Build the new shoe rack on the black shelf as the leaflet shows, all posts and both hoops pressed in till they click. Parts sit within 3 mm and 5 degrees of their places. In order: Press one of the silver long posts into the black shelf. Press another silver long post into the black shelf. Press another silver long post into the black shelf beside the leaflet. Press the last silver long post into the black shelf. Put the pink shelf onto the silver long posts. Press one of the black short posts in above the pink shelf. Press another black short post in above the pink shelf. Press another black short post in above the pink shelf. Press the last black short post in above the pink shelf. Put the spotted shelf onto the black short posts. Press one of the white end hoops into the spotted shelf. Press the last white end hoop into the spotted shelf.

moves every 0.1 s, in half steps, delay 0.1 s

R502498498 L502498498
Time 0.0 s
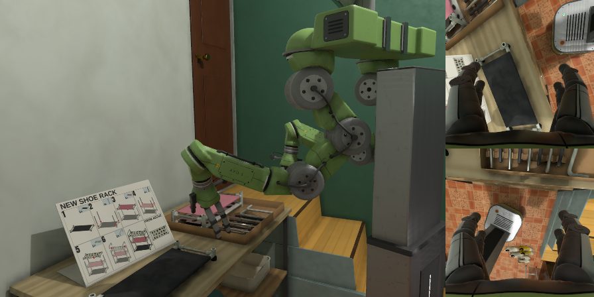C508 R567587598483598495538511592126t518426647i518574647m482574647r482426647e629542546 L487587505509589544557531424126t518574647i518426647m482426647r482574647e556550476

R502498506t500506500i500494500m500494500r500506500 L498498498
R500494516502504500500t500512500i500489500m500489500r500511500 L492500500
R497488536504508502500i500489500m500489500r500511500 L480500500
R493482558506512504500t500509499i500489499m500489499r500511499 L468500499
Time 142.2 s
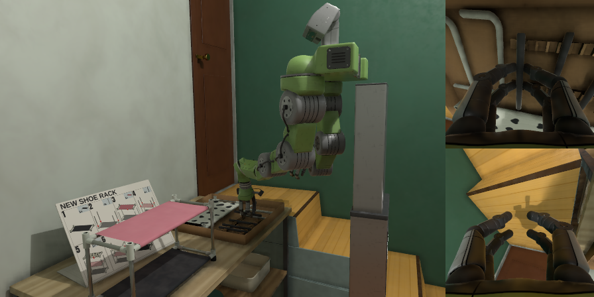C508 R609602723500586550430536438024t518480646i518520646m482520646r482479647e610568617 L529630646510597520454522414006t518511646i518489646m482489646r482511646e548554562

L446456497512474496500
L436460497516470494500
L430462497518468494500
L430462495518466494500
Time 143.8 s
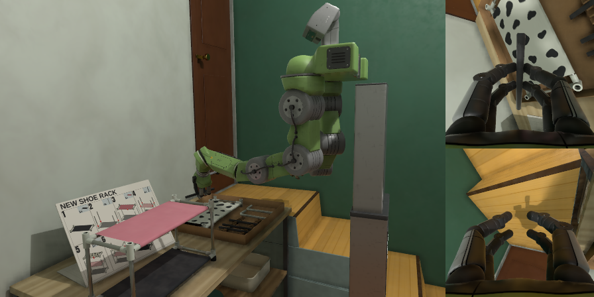C508 R609602723500586550430536438024t518480646i518520646m482520646r482479647e610568617 L470598632487576563542562434006t518511646i518489646m482489646r482511646e535555541

L433462447520468492500
L433456445520468492500
L433458441520466494500
L435458437520466494500
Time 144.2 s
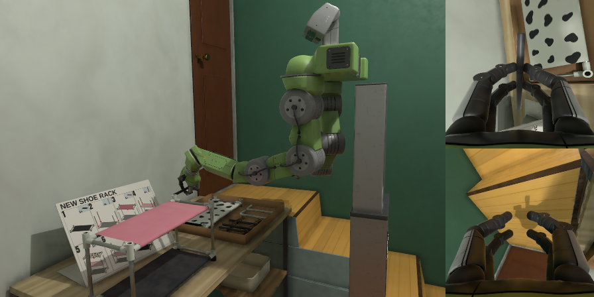C508 R609602723500586550430536438024t518480646i518520646m482520646r482479647e610568617 L455590622475568569559567455006t518511646i518489646m482489646r482511646e534555535

L437458433520468494500
L439458431522468494500
L441458429522468494500
L443460425522468494500
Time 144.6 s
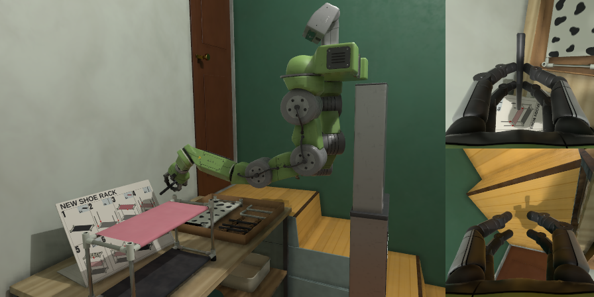C508 R609601723500586550430536438024t518480646i518520646m482520646r482479647e610568617 L441581608461559571570569481006t518511646i518489646m482489646r482511646e533555530

L445458421522470494500
L449458417522470494500
L453456415524470494500
L456458413524468496500
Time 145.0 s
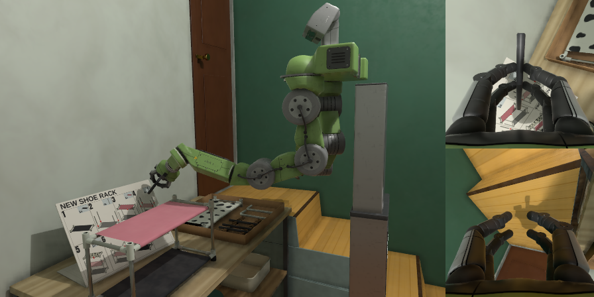C508 R609601723500586550430536438024t518480646i518520646m482520646r482479647e610568617 L429572592449550570575566508006t518511646i518489646m482489646r482511646e533555524

L458456409524468496500
L462458407524470496500
L466458403526470498500
L468458401526470498500
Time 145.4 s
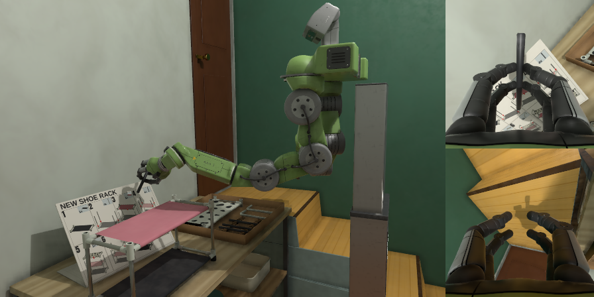C508 R609601723500586550430536438024t518480646i518520646m482520646r482479647e610568617 L420563573435539565572560535006t518511646i518489646m482489646r482511646e535555519

L474458400526472498500t501493497r499489496
L478458400526472498500
L482460398526472500500
L486460398526472500500
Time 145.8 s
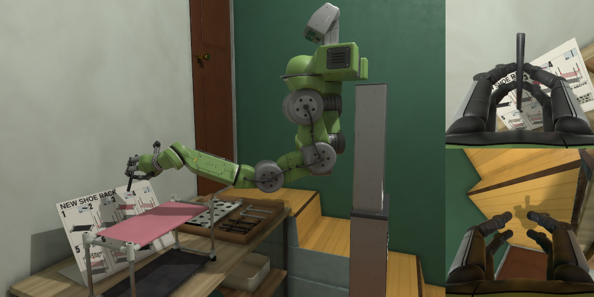C508 R609601723500586550430536438024t518480646i518520646m482520646r482479647e610568617 L414554551423529557563549560006t519511646i518489646m482489646r482511646e536555514

L490460398526474500500
L496462396526474500500
L500460394526474502500
L504464394526474502500
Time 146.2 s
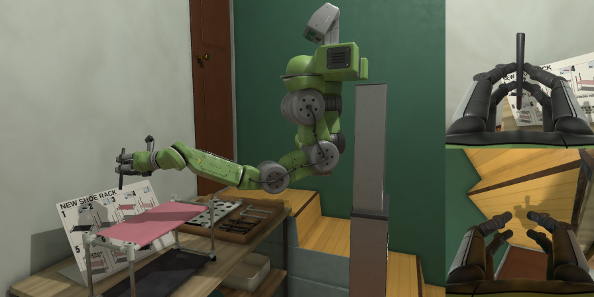C508 R609601723500586550430536438024t518480646i518520646m482520646r482479647e610568617 L411545530413519546550536579006t519511646i518489646m482489646r482511646e539555510

L508464394528474504500
L512466396528474504500
L518470396528474504500
L520474396526476504500
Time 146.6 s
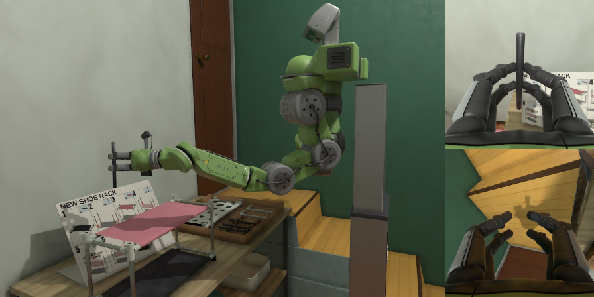C508 R609601723500586550430536438024t518480646i518520646m482520646r482479647e610568617 L412538507406509532533520592006t519511646i518489646m482489646r482511646e542555507

L518482398526478504500
L512492404524480504500
L491514420518484504500
L471536435512488502500
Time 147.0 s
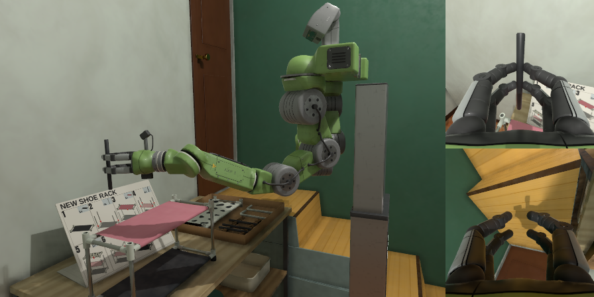C508 R609601723500586550430536438024t518480646i518520646m482520646r482479647e610568617 L415535486402502519519503598006t519511646i518489646m482489646r482511646e544555505

L453556449
L443570461
L446570471
L458560479
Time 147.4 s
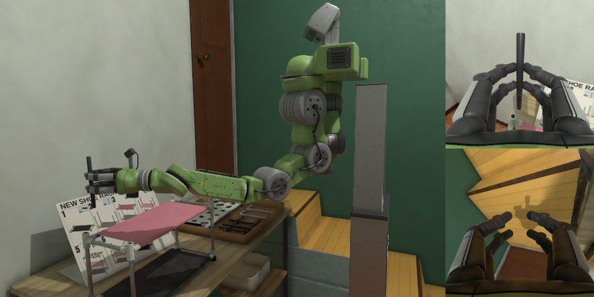C508 R609601723500586550430536438024t518480646i518520646m482520646r482479647e610568617 L404547476401500516516499599006t519511646i518489646m482489646r482511646e537558500

L478540488
L492522496
L500508500
hold
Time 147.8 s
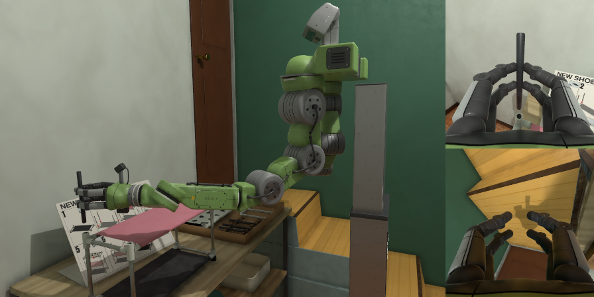C508 R609601723500586550430536438024t518480646i518520646m482520646r482479647e610568617 L400555474401500515515500599006t519511646i518489646m482489646r482511646e531559497

hold
hold
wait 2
L504498500
L504498502
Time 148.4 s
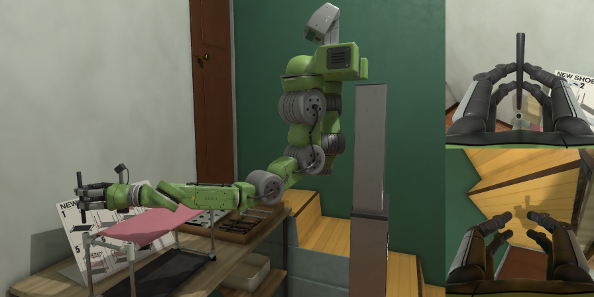C508 R609601723500586550430536438024t518480646i518520646m482520646r482479647e610568617 L399555474401501515515500599006t519511646i518489646m482489646r482511646e531560497

L504498502
hold
hold
hold
L502508498500500502500
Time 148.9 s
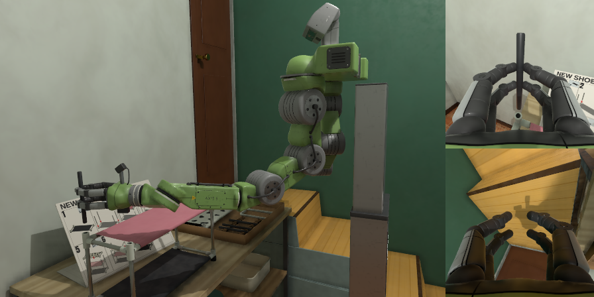C508 R609601723500586550430536438024t518480646i518520646m482520646r482479647e610568617 L400555474401501515515500599006t519511646i518489646m482489646r482511646e531560498

L504518498500500504500
L504526498
L504528498500500504500
L502524498
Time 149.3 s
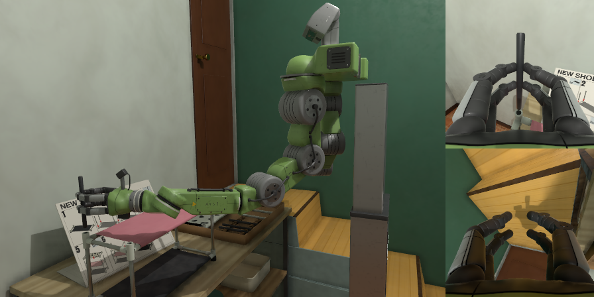C508 R609601723500586550430536438024t518480646i518520646m482520646r482479647e610568617 L400559474401499515515500599006t519511646i518489646m482489646r482511646e532561498

L502518498
L502514500
L504516500
L504516500
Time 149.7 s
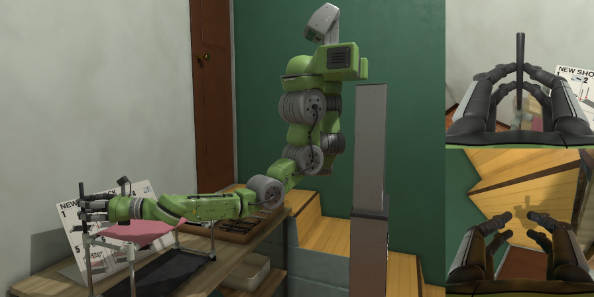C508 R609601723500586550430536438024t518480646i518520646m482520646r482479647e610568617 L400564474401498515515500599006t519511646i518489646m482489646r482511646e532563498

L502512500
hold
L502502500
hold
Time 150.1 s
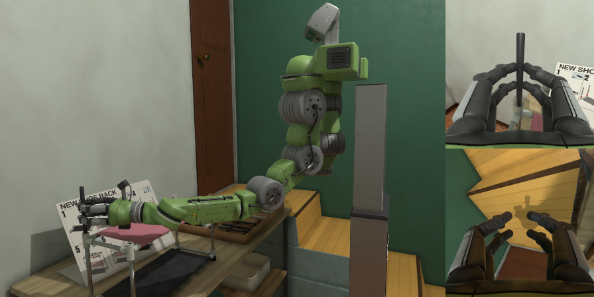C508 R609601723500586550430536438024t518480646i518520646m482520646r482479647e610568617 L400566474401498515515500599006t519511646i518489646m482489646r482511646e532564498

hold
L502504500t499489495i500517491m500517492r500483492
L502512500t499478488i500532480m500531480r500469481
L502522498t499468479i500544465m500544465r500456466
L502528498t500468478i500544464m500544464r500456465
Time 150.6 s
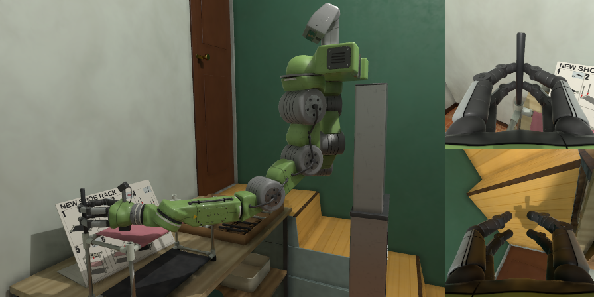C508 R609601723500586550430536438024t518480646i518520646m482520646r482479647e610568617 L400567474401497515515500599004t518510645i518490645m482490645r482510645e532565498

L504532500i500544465m500544466
L504532500t500469479r500457467
L502518498m500544465r500457466
L504504498
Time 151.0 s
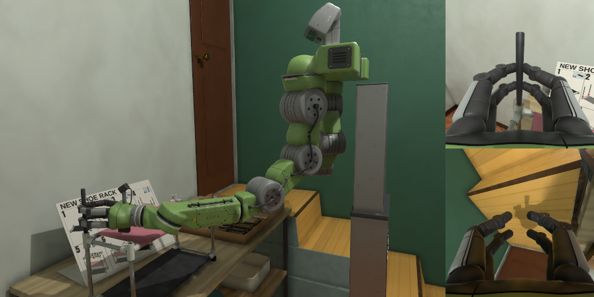C508 R610602723500586550430536438024t518480646i518520646m482520646r482479647e610568617 L400568474401496515515501599003t519509644i518490645m482491645r482509644e531565497

L504494498
L504488498
L506488498t500474482i500539468m500539468r500462470
Lt500476484i500537470r500465473
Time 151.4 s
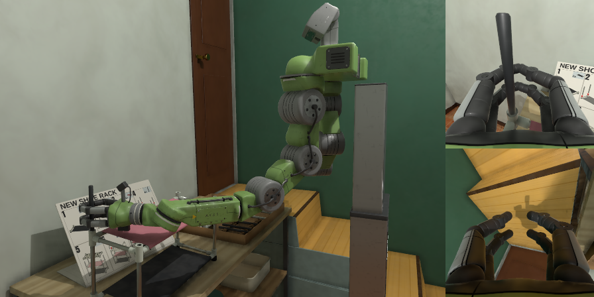C508 R609601723500586550430536438024t518480646i518520646m482520646r482479647e610568617 L400567474401498515515500599000t518503642i518496643m482496643r482502641e531565498

Lt500508505i500493504m500494503r500507505
Lt500505505r500504505
Lt500503504
Lt500498502m500498501r500499502
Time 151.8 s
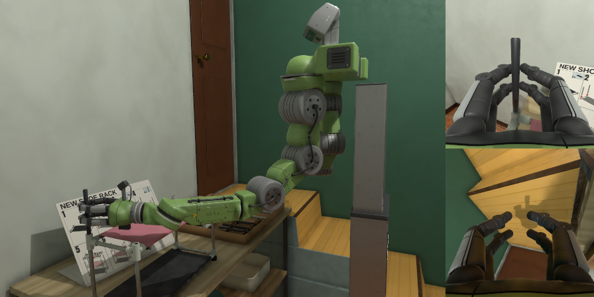C508 R609601723500586550430536438024t518480646i518520646m482520646r482479647e610568617 L400566474401498515515500599000t518508646i518491646m482491646r482506646e532565498

R502500500 Lt500497499i500504499m500503499r500497499
L502504500t500484491i500525487m500524488r500477487
L502506500t500472481i500541471m500541472r500461471
Lt500469477i500544464m500544465r500458464
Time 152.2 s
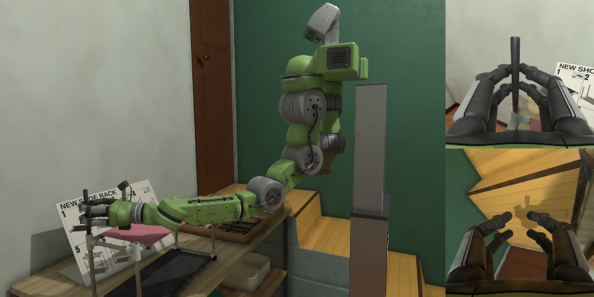C508 R609601723500586550430536438024t518480646i518520646m482520646r482479647e610568617 L400567474401498515515500599000t518504645i518493646m482493645r482504645e532565498

L502500500t500476484i500536474m500535475r500465474
L504498500t500481486i500532477m500531478r500470477
L508498498t500494494i500516490m500515490r500486490
L514500496t500512500i500493499m500493499r500510499
L520504494t500519502i500482502m500483502r500520502
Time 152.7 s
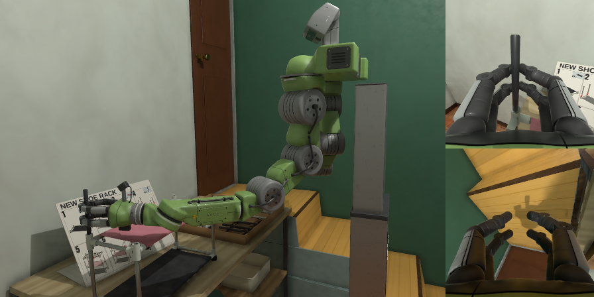C508 R609601723500586550430536438024t518480646i518520646m482520646r482479647e610568617 L400567474401498515515500599000t518504644i518494645m482494645r482503645e532565498

L526506494m500483503r500519503
L526504492i500486503m500487503
L524502492498500500500t500503501i500494501m500495501r500505501
L520504494t500500501i500499500m500499500r500501500
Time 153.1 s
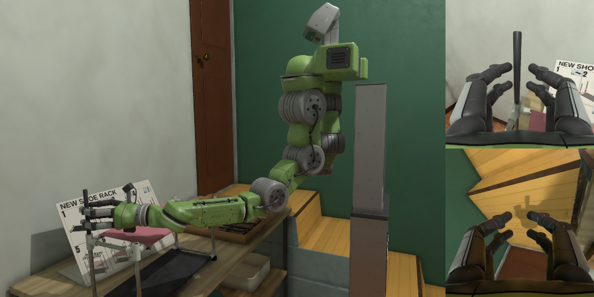C508 R609601723500586550430536438024t518480646i518520646m482520646r482479647e610568617 L404568473401498515515500599028t518522646i518478647m482478647r482521646e535566498

L512504496i500502500m500502500r500499500
L500504498t500498500
L490498500i500503500
L484498502r500499500
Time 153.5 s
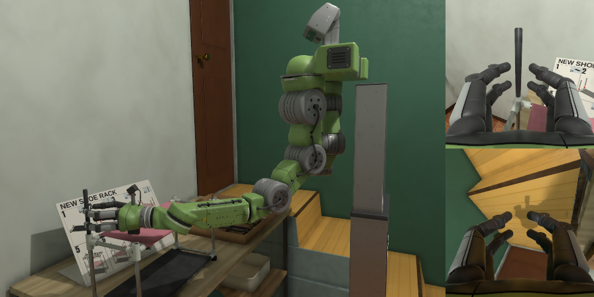C508 R609601723500586550430536438024t518480646i518520646m482520646r482479647e610568617 L407569472401498515515501599029t518522647i518477647m482478647r482522647e536567498

L486498502m500501500r500499500
L492498500r500499500
L498500500t500499500m500501500r500499500
Lr500499500
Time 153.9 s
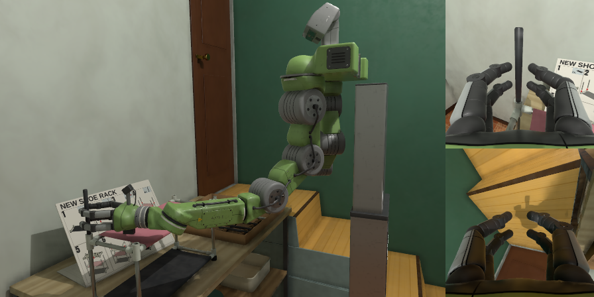C508 R609601723500586550430536438024t518480646i518520646m482520646r482479647e610568617 L403569472401498515515501599026t518521647i518479647m482479647r482521647e534566498

hold
Lt500498500i500503500m500503500r500498500
Lt500495500i500506500m500506500r500495500
hold
Lt500495500i500506500m500506500r500495500
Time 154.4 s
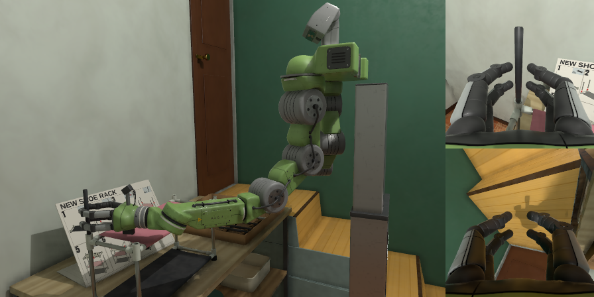C508 R609601723500586550430536438024t518480646i518520646m482520646r482479647e610568617 L403569472401498515515501599021t518518647i518481647m482482647r482519647e534566498

Lt500495500i500506500m500506500r500495500
Lt500495500i500506500m500506500r500495500
Lt500495500i500502499m500501499r500495500
Lt500495500m500500499r500495500
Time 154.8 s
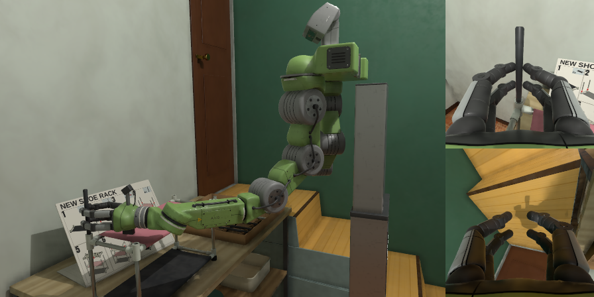C508 R609601723500586550430536438024t518480646i518520646m482520646r482479647e610568617 L403569472401498515515501599009t518512647i518487648m482487647r482513647e534566498

Lt501500500i500500499r500495500
Lt500495498i500512496m500511496r500493497
Lt500490495i500521492m500521492r500486493
Lt500484492i500527487m500526488r500478488
Li500524488r500478488
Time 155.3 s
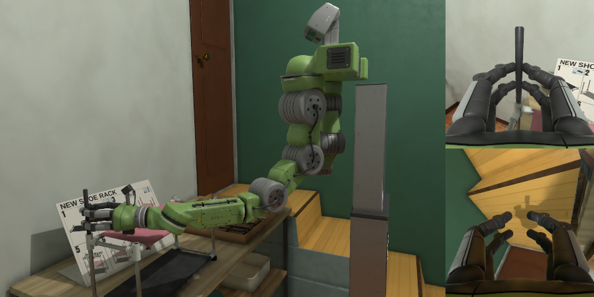C508 R609601723500586550430536438024t518480646i518520646m482520646r482479647e610568617 L403569472401498515515501599005t518509646i518488647m482489646r482509647e534566498

L506498502500498498500m500522489
L506496502500496498500i500519491m500518491r500485492
L504494502502494498500i500519490
L502490500t500500502i500496502m500496502r500501503
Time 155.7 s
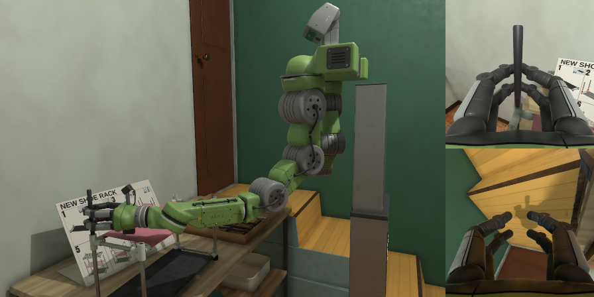C508 R609601723500586550430536438024t518480646i518520646m482520646r482479647e610568617 L403569472401499514514501599000t518505645i518495645m482495645r482504644e534566498

L502490500r500500503
L502492500t500498501
Lt500495497i500510496m500511496r500492496
Lt500489494i500520491m500521491r500484491
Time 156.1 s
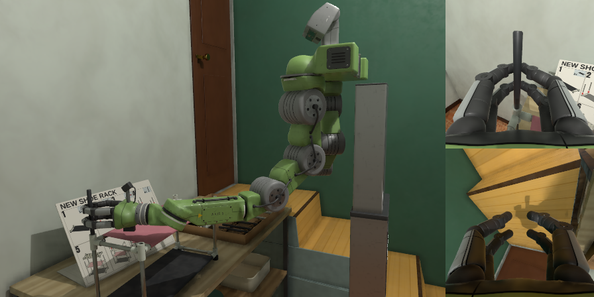C508 R609601723500586550430536438024t518480646i518520646m482520646r482479647e610568617 L403568472401500512512500599000t518506647i518491647m482491647r482505647e535565499

L502498500t500486492i500526487m500526487r500478487
Lt500493497i500514494m500515494r500488494
Lt500499499i500505498m500505498r500497498
Lt500501500i500502499m500502499r500499499
Lt500506500i500495500m500495499r500506499
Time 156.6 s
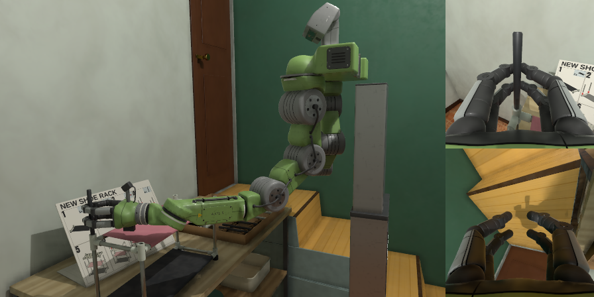C508 R609601723500586550430536438024t518480646i518520646m482520646r482479647e610568617 L403568473401500512512500599000t518506646i518494646m482494647r482506647e535565499

Lt500511500i500489500m500489500r500511500
L502498498t500512500i500487500m500488500r500512500
Li500490501
Lt500503500
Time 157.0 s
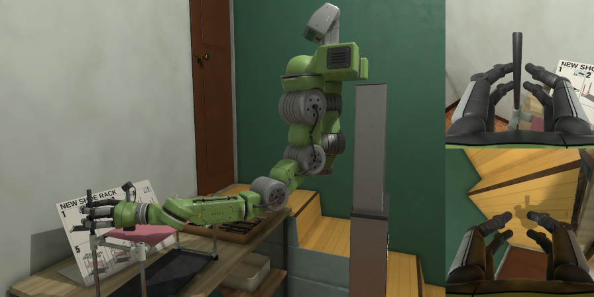C508 R609601723500586550430536438024t518480646i518520646m482520646r482479647e610568617 L403568472401500512512500599017t518517646i518484646m482484646r482516646e535565499

Li500499500
hold
Lt500499500m500501500r500499500
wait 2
L502498498
hold
L502500498
L504500498
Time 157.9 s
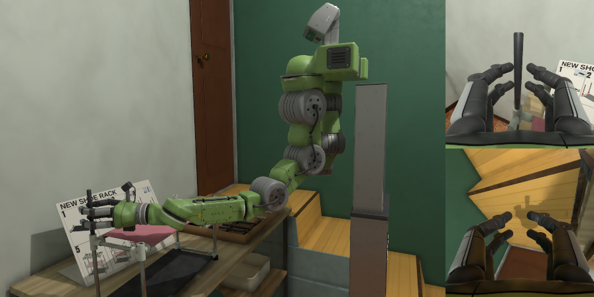C508 R609601723500586550430536438024t518480646i518520646m482520646r482479647e610568617 L403568472401500512512500599020t518518646i518482646m482482646r482518646e535565499

L508502496
L514504496
L516506498
L516506498
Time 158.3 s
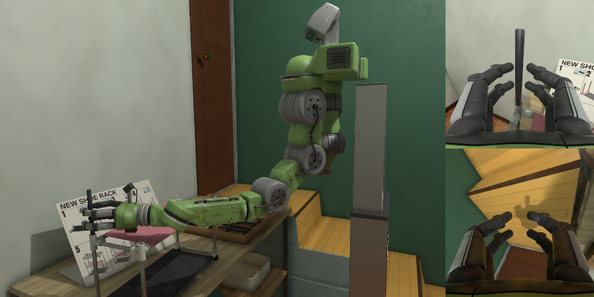C508 R609601723500586550430536438024t518480646i518520646m482520646r482479647e610568617 L405569472401500512512500599020t518518646i518482646m482482646r482518646e535566499

L512504498
L508502498
hold
hold
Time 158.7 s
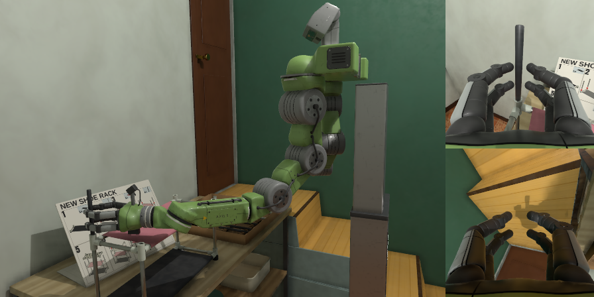C508 R609601723500586550430536438024t518480646i518520646m482520646r482479647e610568617 L407570472401500512512500599020t518518646i518482646m482482646r482518646e537567499

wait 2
L504498498i500501500m500502500r500499500
L504498496t500496499i500507498m500507498r500494498
Lt500500501i500501500m500501500r500499500
Lt500497499i500505499m500504499r500495499
Lt500500501i500499501m500500501r500501501
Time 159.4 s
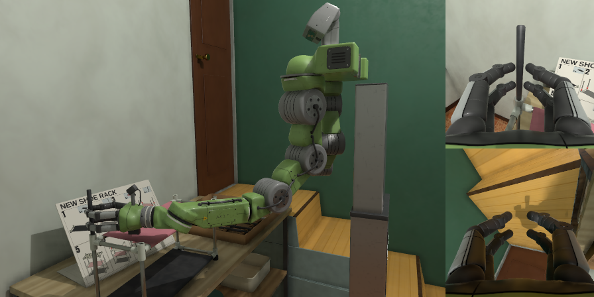C508 R609601723500586550430536438024t518480646i518520646m482520646r482479647e610568617 L407570471401500512512500599015t518516646i518485645m482486645r482515645e537567499

Lt500495500i500503501m500503501r500497501
Li500503501m500503501r500497501
Lt500495500m500504500
Li500505500m500501500r500495500
Lt500497499i500504498m500505498r500496498
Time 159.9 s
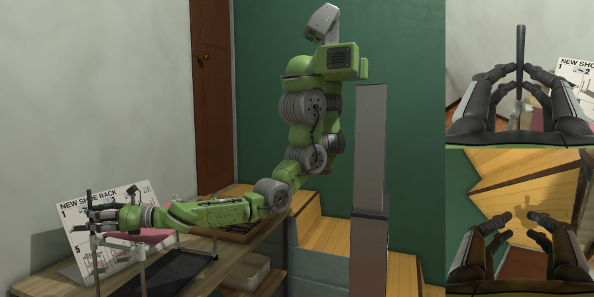C508 R609601723500586550430536438024t518480646i518520646m482520646r482479647e610568617 L407570471401500512512500599009t518512647i518487647m482487647r482512647e537567499

Lt500494497i500509496m500510496r500491496
Lt500491495i500514493m500515493r500487493
Lm500514494r500487494
Lt500492497
Li500512495r500488495
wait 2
L504504498t500489495i500517492m500518492r500483492
L504512498t500478488i500531482m500532481r500469482
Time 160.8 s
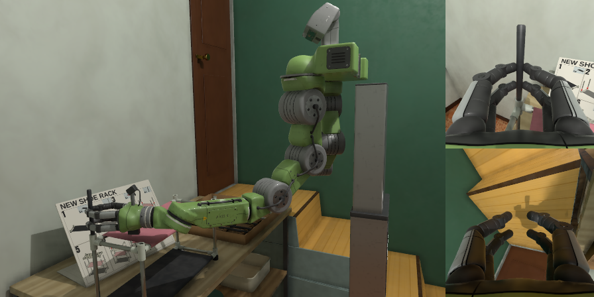C508 R609601723500586550430536438024t518480646i518520646m482520646r482479647e610568617 L407570471401500512512500599007t518511646i518489646m482489646r482511646e537567499

L504522500t500467478i500544466m500545465r500456466
L504532500t500467477i500545465m500545464r500455464
L506534500
L506530500i500544465
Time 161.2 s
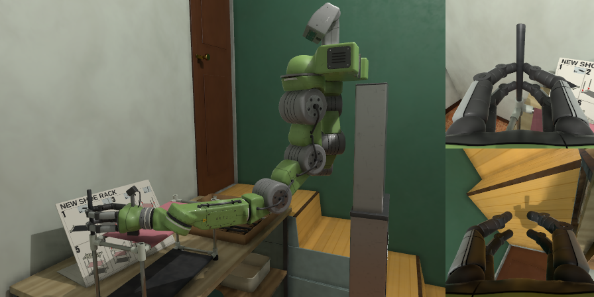C508 R609602723500586550430536438024t518480646i518520646m482520646r482479647e610568617 L406570471401498512512501599004t519510645i518490645m482490645r482510645e536567499

L506518498r500456465
L506504498
L506494498
L506488498
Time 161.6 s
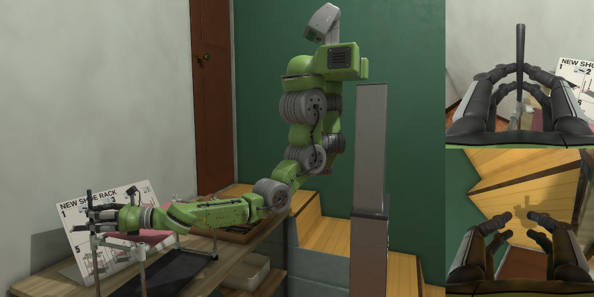C508 R609602723500586550430536438024t518480646i518520646m482520646r482479647e610568617 L406570471401499512512500599004t519510645i518490645m482490645r482510645e537567499

L508488498
hold
L504494500
hold
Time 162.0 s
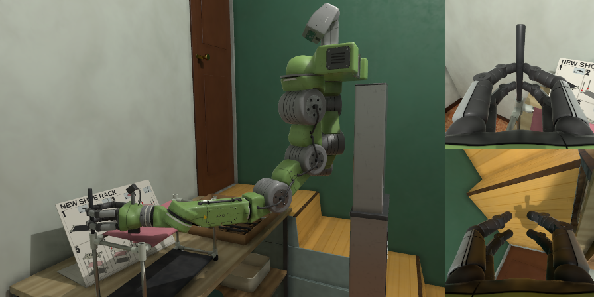C508 R609601723500586550430536438024t518480646i518520646m482520646r482479647e610568617 L407569471401500512512500599003t519509645i518490645m482490645r482510645e537567499

hold
hold
L504504502
L504508500t500475485i500536477m500536476r500464476
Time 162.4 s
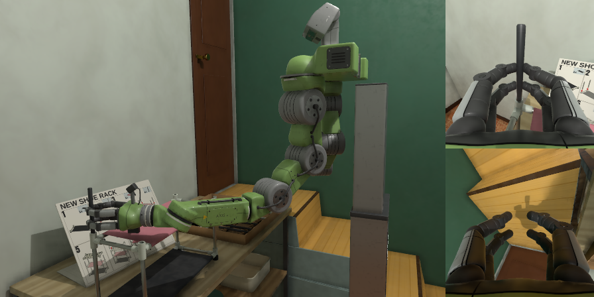C508 R609601723500586550430536438024t518480646i518520646m482520646r482479647e610568617 L407568471401499512512500599003t519510645i518490645m482490645r482510645e537567499

Lt500491496i500514494m500514494r500486494
L504502500t500501500i500500501m500500501r500500501
Lt500501500i500499500m500499500r500501500
Lt500501499i500499499m500499499r500501499
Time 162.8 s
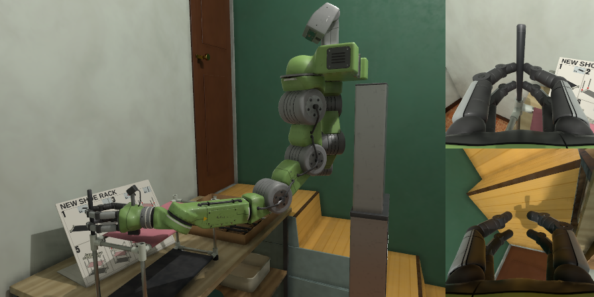C508 R609601723500586550430536438024t518480646i518520646m482520646r482479647e610568617 L407570471401500512512500599008t519512646i518488646m482488646r482512646e537567499

Lt500501499i500499499m500499499r500501499
Lt500504500i500496500m500496500r500505500
Lt500506500i500494500m500494500r500506500
L502498500t500505501
L502498500i500497501m500497501r500503501
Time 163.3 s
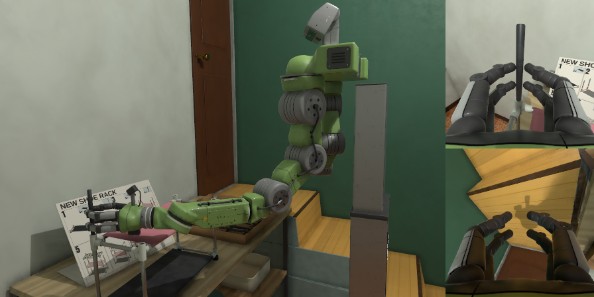C508 R609601723500586550430536438024t518480646i518520646m482520646r482479647e610568617 L407570471401500512512500599016t519516645i518484646m482484646r482516646e537567499

Lt500501501
hold
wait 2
L508498498
L516498498
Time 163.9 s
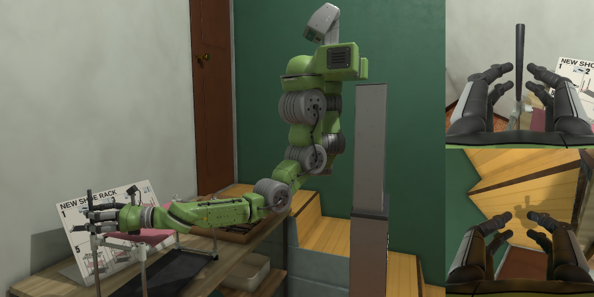C508 R609601723500586550430536438024t518480646i518520646m482520646r482479647e610568617 L407570471401500512512500599022t519519646i518481647m482481647r482519647e537567499

L530498501
L538494505498502500500i500501499m500502499r500498499
L536486519494506502500t500499500i500501500m500501500r500499500
L525476538488512504500
